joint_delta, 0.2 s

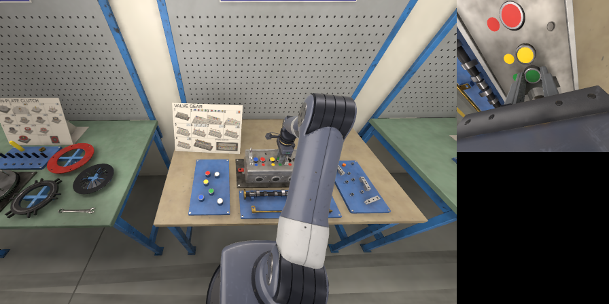R joints 13 52 74 0 55 76, 570 -116 117, -1 1 -100, 100 1 -1, 29. Torso joints 588. Base. Head 0 48. Camera 20 153 778, 67 0 -74, 0 -100 0

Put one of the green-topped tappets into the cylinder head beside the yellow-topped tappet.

R500504500500496500494 B500500500 E500500
